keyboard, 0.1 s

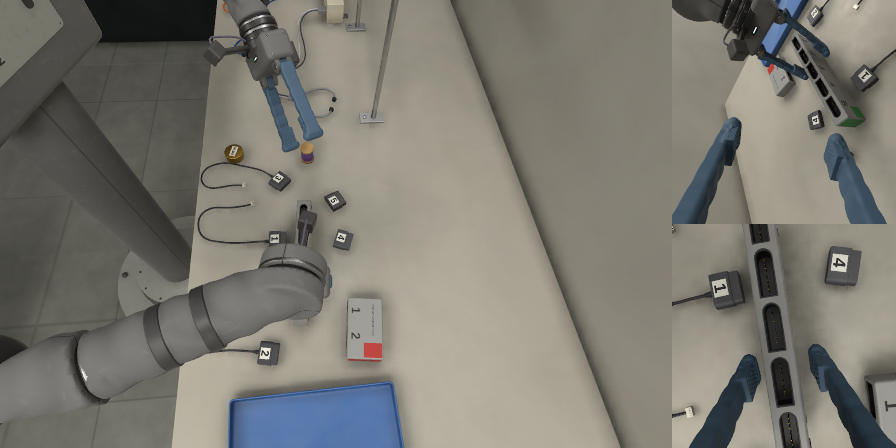R -37 659 220, 0 95 33, 100 0 1, 52. L -42 491 424, 37 57 -73, -43 81 41, 88. Camera 1499, 4 89 46, 100 -4 0

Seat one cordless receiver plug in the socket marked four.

R> d1 r6 s2 L> r1 w1 q1 j1 x40
